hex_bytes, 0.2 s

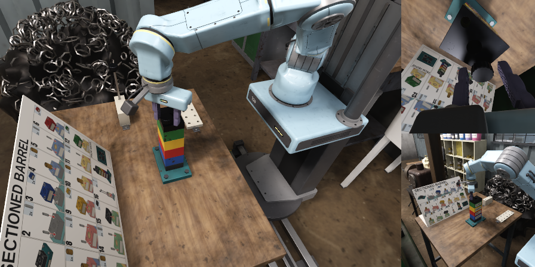R -74 442 488, -1 100 0, 94 1 -35, 41. Base. Camera 667, 5 72 70, 100 -7 0

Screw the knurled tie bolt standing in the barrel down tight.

7978148038017F827C6B1800800800
